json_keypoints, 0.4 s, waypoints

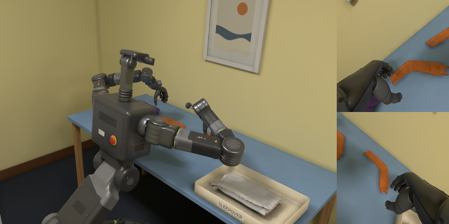R 419 -222 939, 0 0 -100, 100 1 0, 38, tips 15 20 124, 21 73 125, 4 73 125, -12 74 121, -28 76 109. L 489 244 967, 0 0 -100, -100 2 0, 60, tips 15 -9 124, 21 -84 125, 4 -84 125, -13 -85 122, -28 -86 109. Base. Camera -794 -1153 1721, 64 66 -40, 73 -69 3
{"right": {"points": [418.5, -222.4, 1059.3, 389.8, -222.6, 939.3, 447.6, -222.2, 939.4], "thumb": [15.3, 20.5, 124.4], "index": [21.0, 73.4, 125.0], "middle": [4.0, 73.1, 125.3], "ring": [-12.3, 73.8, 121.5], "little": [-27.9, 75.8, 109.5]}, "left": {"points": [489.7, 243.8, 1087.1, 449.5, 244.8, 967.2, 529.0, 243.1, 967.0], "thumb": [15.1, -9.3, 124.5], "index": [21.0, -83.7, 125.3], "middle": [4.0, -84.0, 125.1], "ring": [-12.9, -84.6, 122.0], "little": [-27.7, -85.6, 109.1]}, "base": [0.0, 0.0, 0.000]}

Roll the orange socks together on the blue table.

{"right": {"points": [443.8, -155.0, 1038.1, 414.2, -159.6, 918.2, 472.6, -150.8, 918.1], "thumb": [15.3, 19.7, 124.4], "index": [21.0, 74.5, 124.9], "middle": [4.0, 74.0, 125.3], "ring": [-12.3, 74.9, 121.5], "little": [-27.9, 76.9, 109.4]}, "left": {"points": [520.1, 257.3, 1059.6, 490.0, 257.5, 939.8, 548.9, 257.5, 939.5], "thumb": [15.6, -24.1, 123.5], "index": [21.0, -71.1, 124.9], "middle": [4.0, -74.3, 125.2], "ring": [-12.9, -72.8, 122.0], "little": [-27.8, -74.0, 109.0]}, "base": [-0.1, -0.1, 0.000]}
